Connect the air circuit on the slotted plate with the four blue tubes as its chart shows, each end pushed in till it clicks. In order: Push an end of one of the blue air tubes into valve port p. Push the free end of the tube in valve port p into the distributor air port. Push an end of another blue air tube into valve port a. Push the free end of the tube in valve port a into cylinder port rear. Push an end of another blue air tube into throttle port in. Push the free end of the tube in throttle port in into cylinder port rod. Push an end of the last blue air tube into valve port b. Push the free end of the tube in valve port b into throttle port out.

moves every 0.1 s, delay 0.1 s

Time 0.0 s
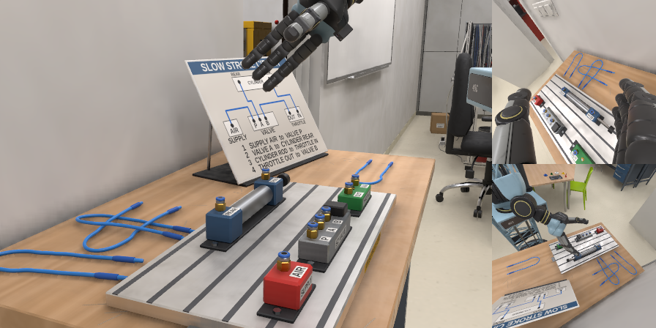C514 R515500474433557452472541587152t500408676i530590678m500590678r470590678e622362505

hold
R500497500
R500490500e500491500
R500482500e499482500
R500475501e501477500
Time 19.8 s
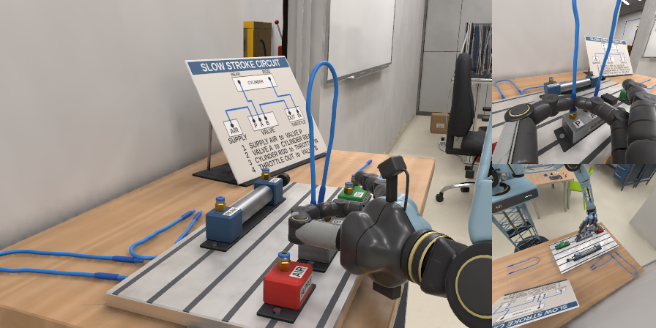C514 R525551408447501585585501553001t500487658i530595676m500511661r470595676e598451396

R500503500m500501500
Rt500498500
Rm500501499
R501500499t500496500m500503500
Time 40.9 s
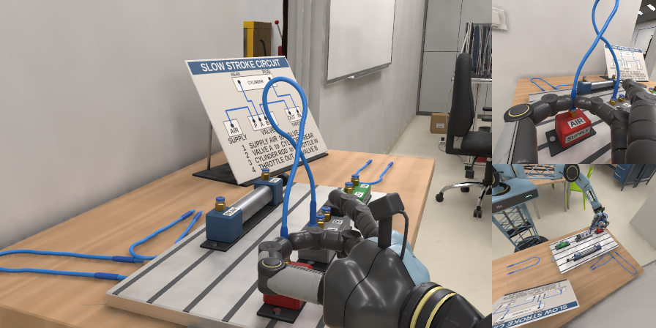C514 R514552381439496579579497561002t500486658i530594677m500511661r470595677e606471389

R502500499t500498500m500501500
R506498493t500495500i500502499m500505500r500502499
R511495487t500494500i500515492m500508500r500516491
R516486480t500496500i500520489m500506499r500519489
R518476478500498500500i500520488r500519488
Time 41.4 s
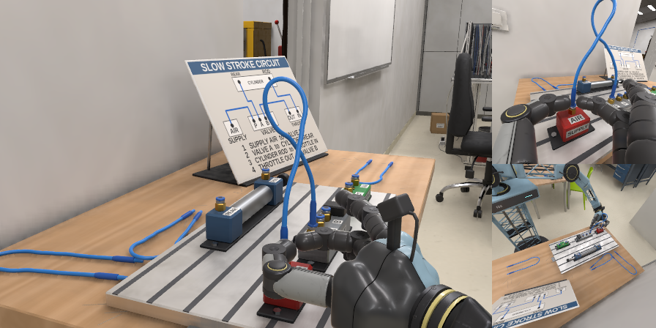C514 R516551378439496579579497561010t500482658i530598675m500515661r470599675e607471388

R516465483499495500500i500516489m500501500r500515489
R512458492498493499500i500511491r500511491e537445483
R509455498498491499500t500498500m500502500r500507494e550444479
R509455500497490499500t500495500m500505500r500504497e546442487
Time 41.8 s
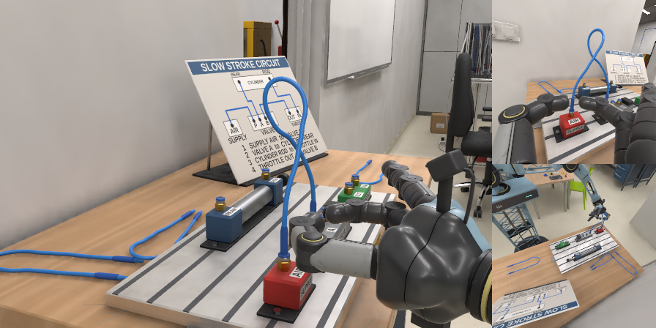C514 R522540371435497576576497565015t500480658i530619662m500518660r470619662e616456384

R506459506497488498500t500494500i500502498m500506500
R503460510496487497500
R505462509496486497500
R506462509496485497500
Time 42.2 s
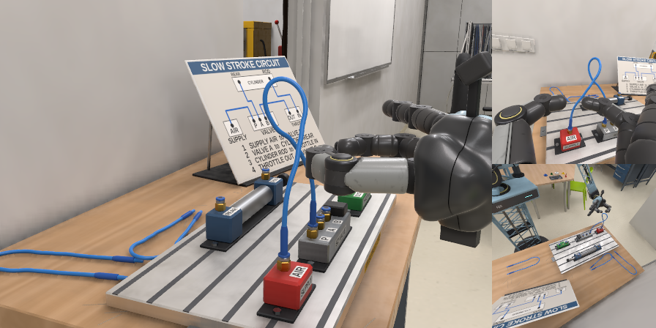C514 R524521373421501562562498579025t500475658i530624657m500524660r470625657e631430382

R506464510495484497500e523439520
R505464510494483496500e522440524
R504465510494483495500e519442529
R503466511495483495500
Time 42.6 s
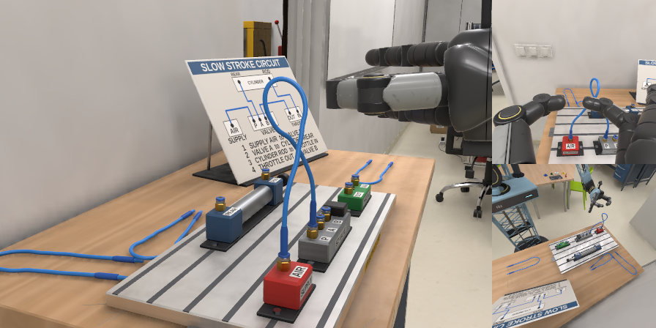C514 R526505376409509540541502591027t500474657i530625657m500524660r470624657e640404390

R498467514494483494500
R493467517493482493500
R487469521493483492500
R480478524494484491500
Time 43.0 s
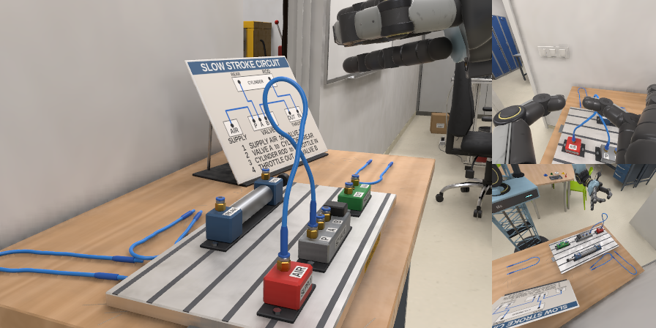C514 R525492380403519515517508598027t500474657i530625657m500524660r470624657e644381407

R474487525494485491500
R471493525494486491500
R471497523495488491500
R473500520497490491500
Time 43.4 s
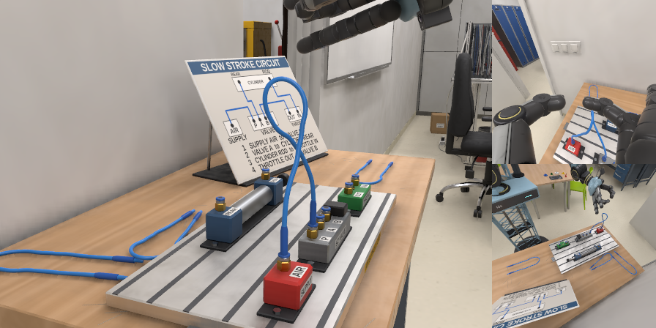C514 R516485390405531492497516599027t500474657i530625657m500524660r470624657e638367426

R474503518497491491500
R474503517497492491500
R474502516498493491500
R475501514499494491500
